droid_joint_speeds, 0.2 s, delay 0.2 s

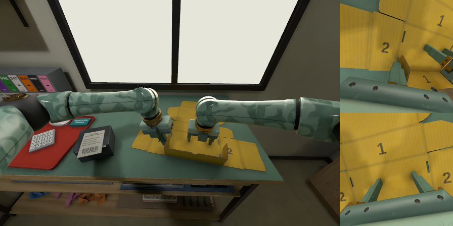R joints 112 8 -113 80 108 -76 92, 606 -16 17, 25 1 -97, 5 -100 0, 80. L joints 100 40 -92 102 114 -83 87, 542 125 40, 5 -28 -96, 3 -96 28, 0. Torso joints 192. Base. Head 14 38. Camera 216 21 457, 76 19 -62, 24 -97 0

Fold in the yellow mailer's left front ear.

[0.00, 0.00, 0.00, 0.00, 0.00, 0.00, 0.00, 0.27, -0.06, -0.18, -0.05, 0.19, -0.17, 0.17, 0.30, 1.00, 0.000, 0.000, 0.000, 0.00, 0.00, 0.00]
